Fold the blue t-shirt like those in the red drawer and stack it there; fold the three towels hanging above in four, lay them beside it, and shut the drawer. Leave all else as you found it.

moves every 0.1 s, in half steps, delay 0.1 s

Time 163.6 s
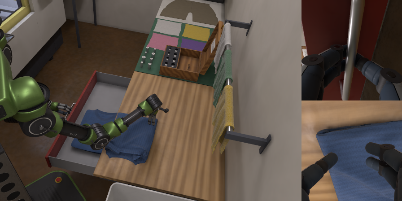C545 R531801509500600501478501402039t500471646i512527646m488527647e457760441 L389849556597522489478598502000t500502645i512498645m488496645e339780485

hold
hold
L491494508
L486494507
L482494508
L481494510
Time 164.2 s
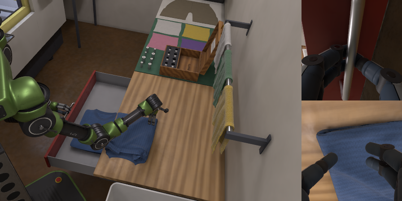C545 R531801509500600501478501402039t500471646i512527646m488527647e457760441 L388849556597522489478597502000t500502645i512498645m488497645e339780486

L479494509
L479494509
L479494509
L479494509
L478494510
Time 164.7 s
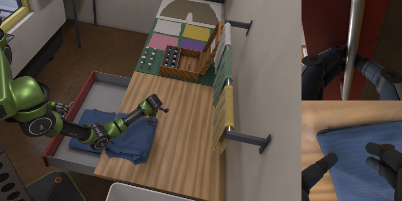C545 R531801509500600501478501402039t500471646i512527646m488527647e457760441 L385849557597522489478598502000t500502645i512498645m488497645e340780486

L478494510
L479494509500498500500
L479494509
L479494509
L479494509
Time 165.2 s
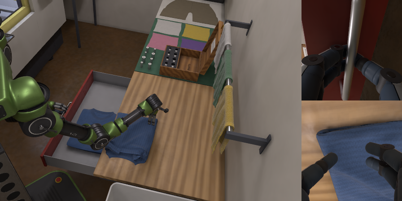C545 R531801509500600501478501402039t500471646i512527646m488527647e457760441 L382849557597522489478598502000t500502645i512498645m488497645e340780487

L479494509
L478494510
L475494510
L498498499500500500500
hold
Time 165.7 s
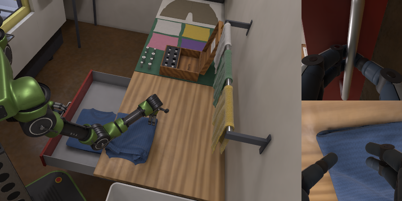C545 R531802508500600501478501402039t500471646i512527646m488527647e457760440 L381849558597522489478598502000t500502645i512498646m488496646e340780488

hold
hold
hold
L498498499
hold
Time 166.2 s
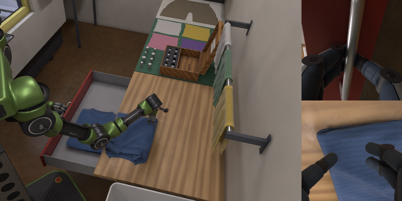C545 R530801509500600501478501402039t500471646i512527646m488527647e457760441 L381850557597522489478598502000t500501645i512498645m488496645e340780487

hold
hold
L498498499
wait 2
Lt500479486i500515491m500515492
L498498499m500514492
hold
Lt500480486i500514492
L498498499t500481486m500513492
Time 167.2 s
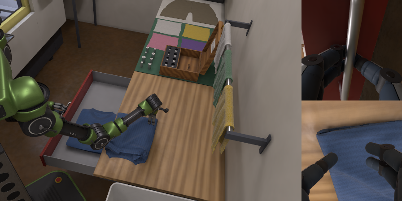C545 R530801509500600501478501402039t500471646i512527646m488527647e457760441 L382850557597522489478598502000t500500643i512498645m488497645e340780487

Lt500486489i500511494m500510494
L496496499t500498497i500501499m500501499
L494496500t500510502i500492502m500492503
L494496500t500518502i500483502m500483503
Lt500522501i500478502m500481502
Lt500524501i500476501m500476501
Lm500485500
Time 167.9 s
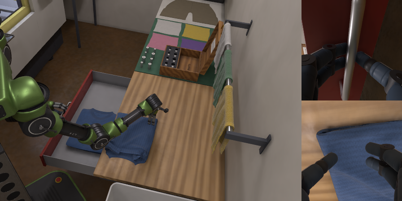C545 R530801509500600501478501402039t500471646i512527646m488527647e457760441 L381849557597522489478598502015t500516645i512485647m488484647e340780487

Li500491500
Lt500503500
Lm500500499
Lt500499500i500501500m500501500
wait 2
L501498498t500499500
L503498497i500501499
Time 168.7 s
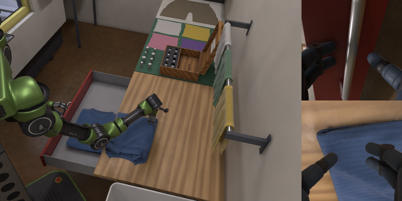C545 R530801509500600501478501402039t500471646i512527646m488527647e457760441 L381849558597522489478598502044t500531645i512470647m488470647e340780487

L504498498
hold
L503498497
L503498497
hold
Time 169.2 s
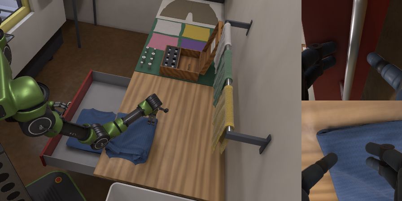C545 R530801509500600501478501402039t500471646i512527646m488527647e457760441 L382849557597522489478598502043t500531645i512471646m488470647e340780487

L501498498
hold
hold
L482498503500498500500t500498500i500501500m500502499
L464496506500496500500t500497500i500502500m500503499
L443490512498494499500t500498500i500501500m500502499
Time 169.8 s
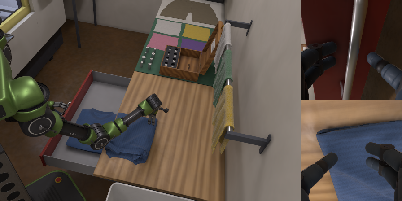C545 R530801509500600501478501402039t500471646i512527646m488527647e457760441 L381849557597522489478598502042t500530645i512471646m488471647e340780487

L431478512497492500500t500497500i500503500m500503500
L445450509495488506500t500501500i500500501m500500501
L467420501492484512500t500501500
L490398494490484515500i500499500m500499500
L502388489489484516500
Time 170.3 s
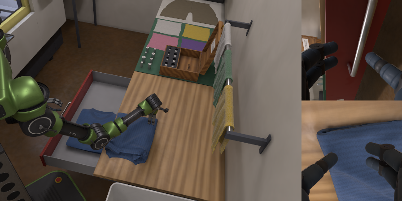C545 R530801509500600501478501402039t500471646i512527646m488527647e457760441 L371840560597526497474597496040t500529645i512472647m488472647e341780485

L516394485487480518500
L527404481485476521500
L545416475482472521500
L562426471479470521500
L580436465479470521500
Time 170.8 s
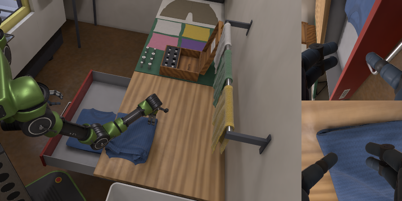C545 R530801509500600501478501402039t500471646i512527646m488527647e457760441 L376820557591541509461590481040t500529645i512472646m488472646e342778471

L591446465479470521500
L599454464479470521500
L602460464477470520500
L604468465476468519500
L604474468476468519500
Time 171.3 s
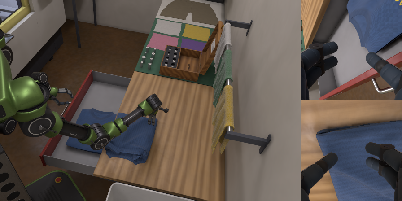C545 R530801509500600501478501402039t500471646i512527646m488527647e458760441 L393811550581556519454580461040t500529645i512472646m488472646e331776464

R499500502500502500500 L604480468476466516500
R498502506 L605482466474466515500
R498506509 L608486466473464513500
R498506511500502500500 L610486467473464513500
R497508513 L612488467475466513500
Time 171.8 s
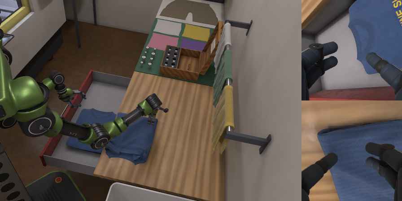C545 R530802509500600501477501403039t500471646i512527646m488527647e458760441 L415807544567569526458565437040t500529645i512472646m488472646e328778479

R495508515500502500500 L612488467475466513500
R495508515500502500500 L611490469475466513500
R495508515 L611490469474466512500
R497508516498504499500 L613492470474466512500
R497508516 L613494470475466513500
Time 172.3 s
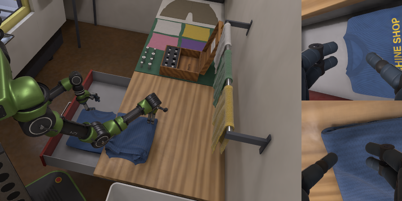C545 R530804513500600501476501403039t500471646i512527646m488527647e458759443 L438806537553580528471548417040t500529645i512472646m488472646e344780494

R495510515 L613498470478468513500
R495510515500502500500 L611502471481470513500
R495510515 L610506470482472511500
R495510515 L608508472484472510500
R494510513500502500500 L602510474484472510500
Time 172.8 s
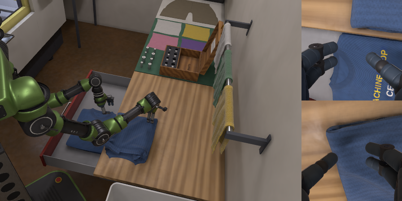C545 R530806516500600500474500403039t500471646i512527646m488527647e458758445 L462806531538589526487533406040t500529645i512472646m488472646e366775502

R495510512 L593510477485476508500
R497508510 L578508480488480508500
R497506510 L560506483490484505500
L535504490495490503500
L515502495
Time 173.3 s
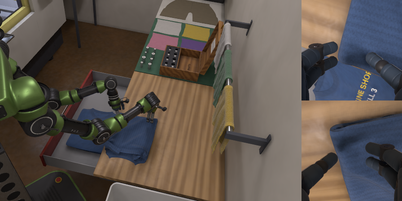C545 R529809519500600500473500404039t500471646i512527646m488527647e458757446 L482809526527594522503522403040t500529645i512472646m488472646e384767505

hold
hold
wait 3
L497498500
L496498502
hold
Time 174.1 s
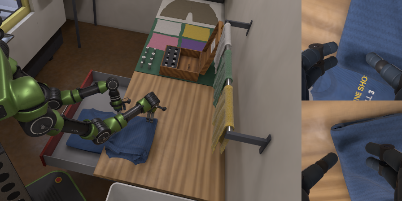C545 R529809519500600500473500404039t500471646i512527646m488527647e458757446 L483809526526594522504522402040t500529645i512472646m488472646e386766505

hold
hold
L500498500497502503500
L500500500495504506500
R497502500 L502502501491506511500
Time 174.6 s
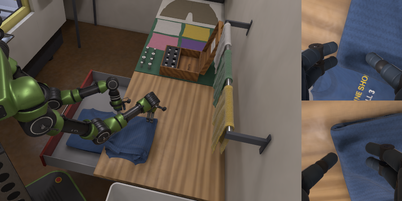C545 R529809519500600500473500404039t500471646i512527646m488527647e458757446 L483809526526594521503521402040t500529645i512472646m488472646e386766505

R496504502 L503506503488506514500
R496508502 L503508503486508517500
R496512502 L503512503483510520500
R496516499 L502516504483510520500
R496520499 L502520504483512520500
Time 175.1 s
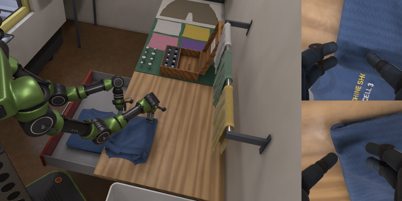C545 R529810519500600500473500404039t500471646i512527646m488527647e458757446 L483811526517598512497513401040t500529645i512472646m488472646e393761509

R496522499 L502522504486512520500
R497524500 L500520503487512518500
R497522500 L499518502491510516500
R498518499 L497516500494508513500
R498510499 L497510500
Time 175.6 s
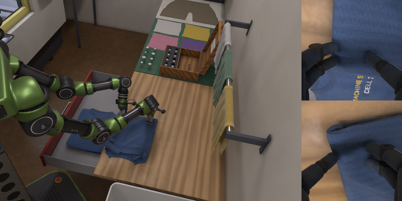C545 R529815520500600500473500404039t500471646i512527646m488527647e458757446 L484815527504600501487502401040t500529645i512472646m488472646e403751514

R498504499
hold
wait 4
R496498499
hold
hold
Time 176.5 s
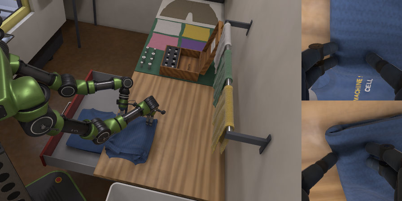C545 R529817519500600500473500404039t500471646i512527646m488527647e458757446 L484817527500600500485500401040t500529645i512472646m488472646e406748515

R497496500
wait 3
R497500500 L497500500
R498502499 L496502499
R498506499 L496504499
R498506499 L496504499
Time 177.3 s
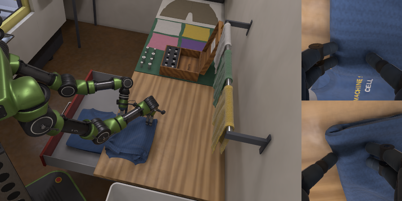C545 R529817520500600500473500404039t500471646i512527646m488527647e458757446 L484817527500600500485500401040t500529645i512472646m488472646e406748515

R496508499 L498506499
R496506499 L498506499
R496506499 L498506499
R498506499 L496506499
L496506499
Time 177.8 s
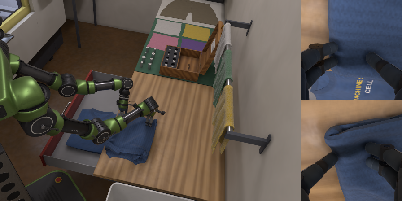C545 R529819520500600500473500404039t500471646i512527646m488527646e458757446 L484819527500600500485500401040t500529645i512472646m488472646e406747515

R498504499m500501500 L496506499
hold
R497504500i500501501
Lt500500501m500499501
hold
Rm500501501
Ri500501500
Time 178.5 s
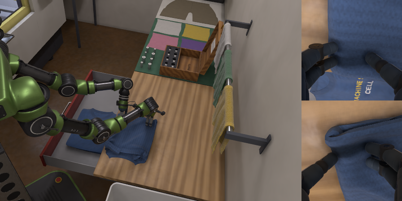C545 R529819520500600500473500404039t500471646i512527647m488528647e458756447 L484819527500600500485500401039t500528646i512472646m488472647e406747515

Ri500502500m500501501
hold
Lt500501500
Rt500504500i500498500m500497500 Lt500496500i500503501m500503500
R497504497t500505500i500496500m500495500 L497504500t500494500i500504500m500505500
Rt500505500i500495500m500495500 Li500505500m500505500
Rt500505500m500494500 Lt500494500i500506500m500505500
Rt500505500i500495500m500494500 Lt500494500m500505500
R497506500t500505500m500494500 Lt500494500i500505500m500505500
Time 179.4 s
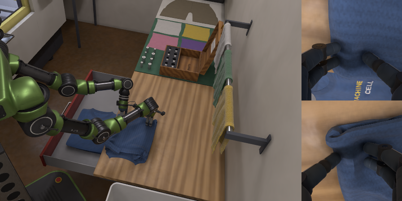C545 R529820519500600500473500404031t500476646i512524646m488524647e458756447 L484819527500600500485500401030t500524646i512477647m488477647e407747515

Rt500506500i500495500m500494500 Lt500493500i500506500m500505500
Rt500506499i500495500m500494499 L496506499t500493499i500506500m500505500
Rt500506499i500495500m500493499 Lt500493499i500506500m500506500
Rt500506499i500495500m500499499 Lt500499499i500507499m500506500
Rt500505500i500495500 L496504499i500507499m500506499
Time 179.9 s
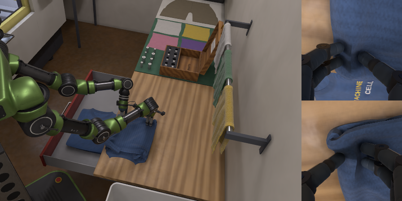C545 R528820519500600500473500404020t500483645i512520647m488520647e458756447 L484819527501600500485500401019t500518646i512482648m488481647e407747515

Rt500505500i500494500 Li500507499m500507499
Rt500505500 L496506499i500507499m500507499
Rt500506499i500499499m500500501 Li500507500
Rt500506499i500499499 Lm500506500
Rt500506499 Lt500499500i500507499m500506500
Rt500506500i500499500 Li500503499m500506500
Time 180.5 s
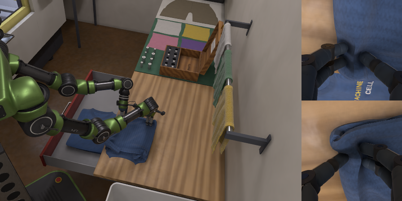C545 R529820520500600500473500404016t500487646i512519647m488522647e458756447 L484819527501600500485500401017t500520646i512486648m488486647e407747515

Rt500508496i500493498m500492498 L495504496m500507499
Rt500517491i500485495m500484495 Lt500494498i500506498m500505498
Rt500524485i500478492m500477492 L495506496t500485494i500514494m500512494
Lt500476489i500521491m500518491
Rt500519489 L496504499t500476488i500521490m500519490
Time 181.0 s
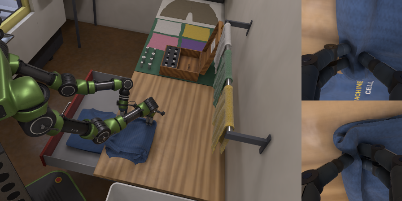C545 R528820520500600500473500404004t500495643i512515645m488517646e458756447 L484819527500600500485500401008t500516644i512492646m488491646e407747515

Rm500483493
R498504499 L496504499t500480490i500518491m500517492
hold
L496506499
R498506499
hold
hold
R498504499
hold
hold
R498506499
hold
L496506499
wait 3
